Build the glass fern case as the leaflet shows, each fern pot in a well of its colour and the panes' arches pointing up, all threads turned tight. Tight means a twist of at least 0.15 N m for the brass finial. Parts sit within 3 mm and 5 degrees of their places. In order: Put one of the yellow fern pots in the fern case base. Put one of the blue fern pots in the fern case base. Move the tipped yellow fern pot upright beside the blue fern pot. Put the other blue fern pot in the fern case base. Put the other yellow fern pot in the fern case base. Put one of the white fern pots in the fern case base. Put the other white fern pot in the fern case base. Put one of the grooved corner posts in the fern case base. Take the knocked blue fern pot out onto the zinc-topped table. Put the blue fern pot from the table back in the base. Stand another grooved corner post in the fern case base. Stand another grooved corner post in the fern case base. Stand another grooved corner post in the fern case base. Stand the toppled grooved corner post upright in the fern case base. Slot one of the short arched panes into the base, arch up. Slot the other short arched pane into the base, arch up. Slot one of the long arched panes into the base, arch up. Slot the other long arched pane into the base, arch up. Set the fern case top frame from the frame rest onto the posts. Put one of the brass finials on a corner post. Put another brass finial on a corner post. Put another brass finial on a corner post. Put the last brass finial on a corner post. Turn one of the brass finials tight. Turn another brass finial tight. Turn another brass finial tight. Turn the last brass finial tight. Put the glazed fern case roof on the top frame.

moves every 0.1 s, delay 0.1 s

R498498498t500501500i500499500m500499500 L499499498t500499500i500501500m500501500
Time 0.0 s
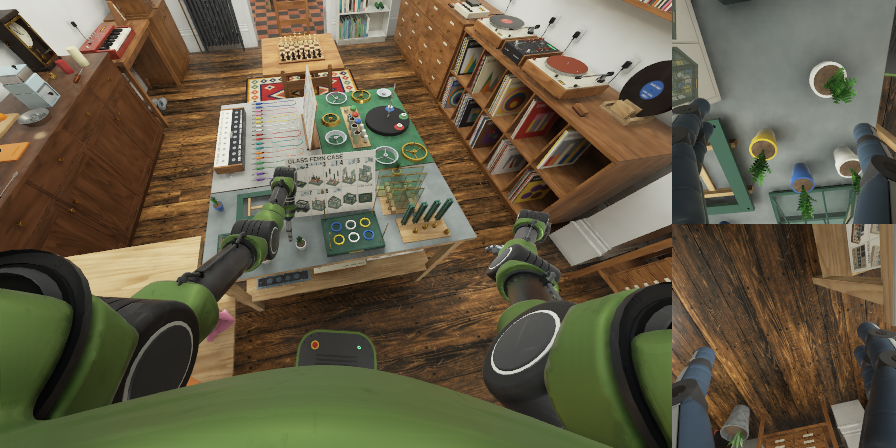C560 R659715328500600500505500600126t500425646i512574647m488574647e603625290 L449715377500600500495500400126t500575645i512426647m488426647e446629313

R499491499t500509500i500491500m500491500 L499498499501503496500t500491500i500509500m500509500
R499481499t500512500i500488500m500488500 L498497501502507491500t500488500i500512500m500512500
R499469499502497498500t500511500i500489500m500489500 L497496502503512484500t500489500i500511500m500511500
R498462498506492496500t500510499i500490499m500490499 L496495504503516480500t500489500i500511500m500511500
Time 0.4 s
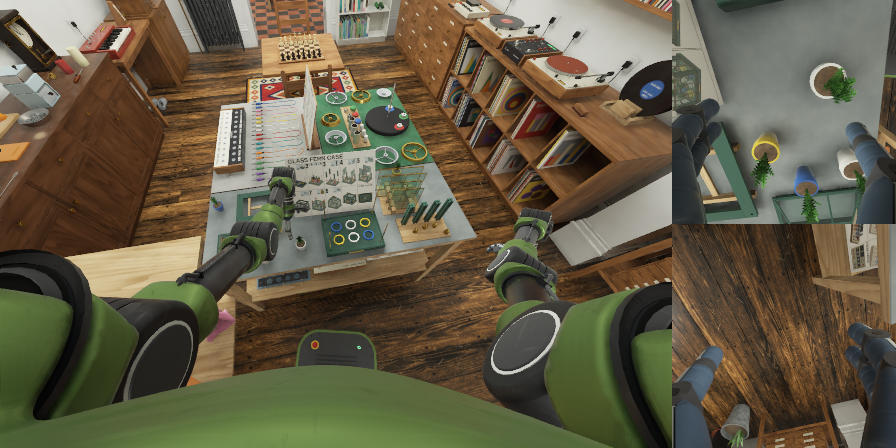C560 R659713329500600500505500600116t500433646i512566647m488566647e602626289 L449715377503600501492501400117t500568646i512434647m488434647e445629312

R498456497509488493500t500511500i500489500m500489500 L495494504504519476500t500489500i500511500m500511500
R497447497511486488500t500511500i500489500m500489500 L495488504505522472500t500489500i500511500m500511500
R497439497513485484500t500512500i500488500m500488500 L495482503507525468500t500489500i500511500m500511500
R497432497512485481500t500511500i500489500m500489500 L495473502509526466500t500489500i500511500m500511500
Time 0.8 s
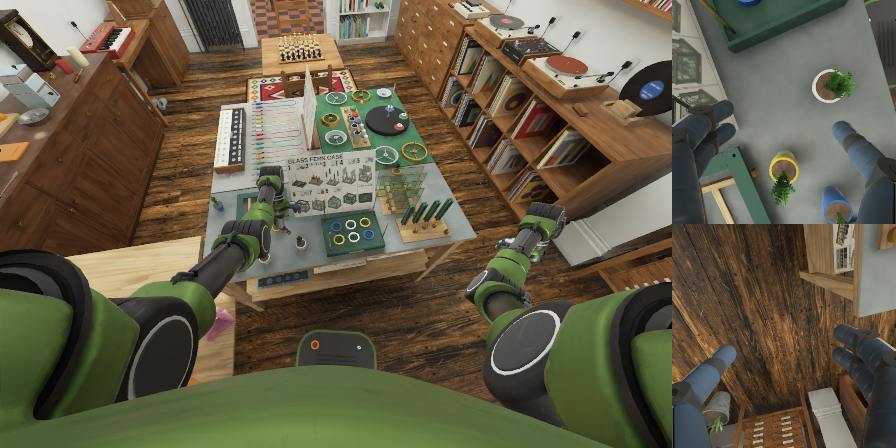C560 R659697329508599511492490599087t500447646i512551647m488551647e593638280 L449712379533594501471511405087t500553646i512448647m488448647e440629313

R498429498510486481500t500500499i500500499m500500499 L495467501511527464500t500495500i500504500m500504500
R498428503510490481500t500506500i500495500m500495500 L495460501513525463500t500495500i500504500m500504500
R498430510512495481500t500502500i500498500m500498500 L496456501515523462500t500498500
R495437521521504483500t500505500i500495500m500495500 L497452502518519461500t500500499i500501500m500501500
